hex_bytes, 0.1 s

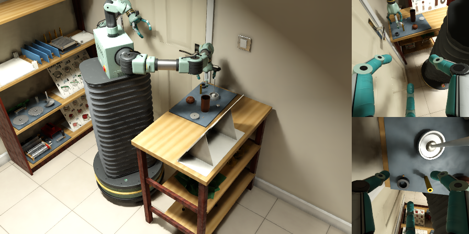R 182 1264 1931, 5 100 7, -88 7 -47, 97, tips 0 -57 147, 48 28 147, -49 28 147. L -247 1052 2223, 54 64 -55, -50 -29 -82, 90, tips 0 53 147, 46 -26 147, -46 -26 147. Base. Camera 2183, -1 63 77, 100 2 0

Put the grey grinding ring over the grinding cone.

7C77FE82C7EA80C7D462C8008107FF7E97F87FE8177F87FE8008008008008008005E1800800800800800800800800800800800800
